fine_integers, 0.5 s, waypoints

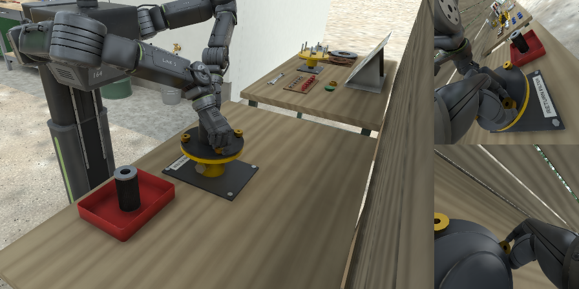R 565 -53 135, 0 1 -100, 95 -30 0, 11, tips 12 23 104, 13 56 105, 5 36 55, -8 33 49, -18 33 44. L 448 61 135, 0 2 -100, -41 91 1, 11, tips 14 -23 104, 13 -57 105, 6 -36 54, -8 -34 48, -18 -33 44. Base. Camera 906 -681 572, -42 75 -51, 86 51 4
56546,-5305,13504,-25293,-18476,-73,1077,1162,2286,10419,1255,5609,10510,513,3637,5462,-803,3348,4924,-1763,3307,4424,44834,6116,13540,-6504,30717,245,1077,1367,-2312,10414,1295,-5657,10513,552,-3641,5425,-817,-3404,4833,-1790,-3302,4383,0,0,0

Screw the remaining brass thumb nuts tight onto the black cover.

56525,-5205,13624,-19963,-24207,0,1481,1166,1967,10436,1271,5931,10529,513,3637,5549,-803,3365,5010,-1735,3308,4461,44917,6119,13563,-13902,28186,47,1489,1318,-2013,10427,1293,-6014,10552,548,-3639,5486,-837,-3417,4877,-1797,-3323,4468,8,3,-1
